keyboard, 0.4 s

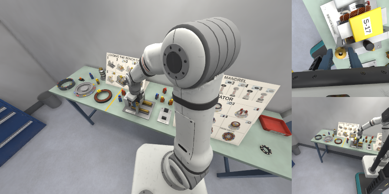R -65 546 410, 0 100 1, 59 -1 81, 37. Base. Head 4 49. Camera 684, 0 76 65, 100 0 0

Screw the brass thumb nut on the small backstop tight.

> q48 l1
